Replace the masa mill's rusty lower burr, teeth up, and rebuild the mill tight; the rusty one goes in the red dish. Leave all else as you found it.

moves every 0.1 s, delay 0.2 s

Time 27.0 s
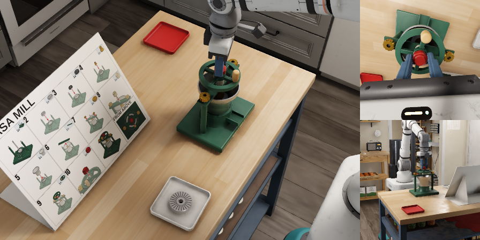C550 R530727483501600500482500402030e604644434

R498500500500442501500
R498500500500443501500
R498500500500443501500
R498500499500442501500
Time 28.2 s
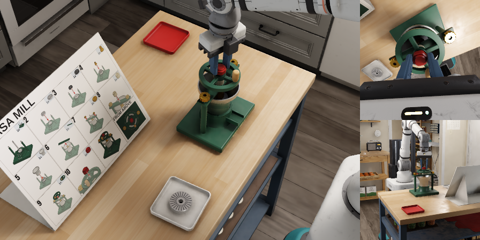C550 R529727483500600500578499562030e604644434

hold
hold
R500500501499504501500
R500500501499524501500
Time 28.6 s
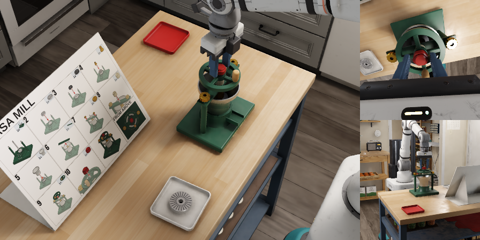C550 R529727483501600501568499573040e604644434

R500500500500545500500
R500500500500556499500
R500499499500558500500
R500500500500559500500
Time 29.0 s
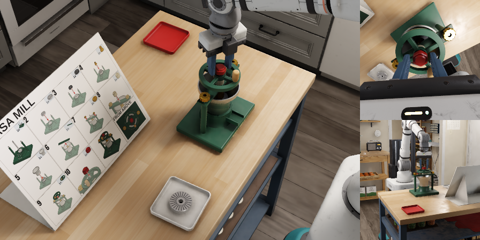C550 R529727483500600500592500539040e604644434

R500500500499559500500
R500500500499558500500
R500500500500558500500
R501499500500558500500
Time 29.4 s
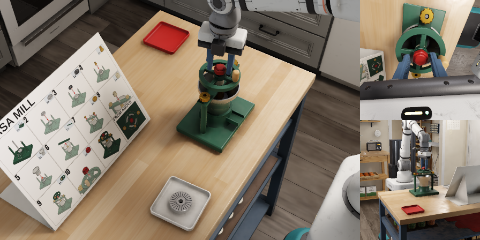C550 R529727483500600500590500457040e604644434

R500499500499559500500
R500500500499559500500
R500500500500558500500
R500500500500558500500
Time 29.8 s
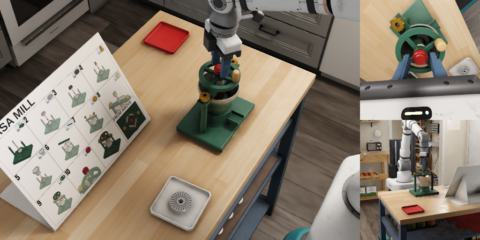C550 R529727483500600500529500404040e604644434

R500500500499559500500
R500500500499559500500
R500500500499558500500
R501499500500558500500
